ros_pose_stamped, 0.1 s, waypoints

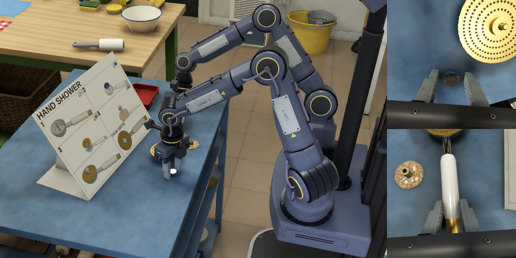R 536 -69 19, 0 53 -85, 100 1 0, 26. L 482 159 15, 0 0 -100, -43 -90 0, 40. Base. Camera 131 1280 1030, 20 -78 -59, -97 -25 1
right_pose: {position: {x: 0.5356, y: -0.0691, z: 0.0188}, orientation: {x: -0.678, y: -0.681, z: -0.195, w: 0.196}}
right_gripper: {position: 0.0256}
left_pose: {position: {x: 0.4815, y: 0.1592, z: 0.0153}, orientation: {x: 0.975, y: -0.220, z: -0.002, w: 0.000}}
left_gripper: {position: 0.0398}
base: {forward: 0.0000, left: 0.0000, turn_left: 0.000}

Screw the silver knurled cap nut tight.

right_pose: {position: {x: 0.5362, y: -0.0691, z: 0.0190}, orientation: {x: -0.679, y: -0.681, z: -0.195, w: 0.195}}
right_gripper: {position: 0.0001}
left_pose: {position: {x: 0.4817, y: 0.1594, z: 0.0154}, orientation: {x: 0.975, y: -0.220, z: -0.001, w: 0.000}}
left_gripper: {position: 0.0000}
base: {forward: 0.0008, left: -0.0002, turn_left: 0.000}
